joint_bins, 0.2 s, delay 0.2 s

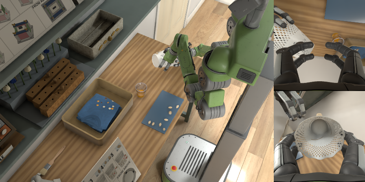R joints 50 -10 52 10 138 -135 16, 436 -245 162, 57 81 14, 82 -57 -6, 112, tips 18 -65 147, 18 64 147, -18 64 147, -18 -62 147. L joints -48 -20 73 60 30 -123 1, 424 -99 226, 31 -2 -95, -7 100 -5, 28, tips 19 22 131, 18 -22 130, -18 -22 131, -18 22 131. Torso joints 825. Base. Camera -22 1138 1606, 28 -55 -78, -87 -49 3

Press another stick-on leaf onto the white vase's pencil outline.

128 130 127 125 129 126 136 196 128 128 128 128 128 128 128 128 128 128 128 128 132 104 131 132 122 129 176 56 128 128 128 128 128 128 128 128 128 128 128 128 128 128 128 128
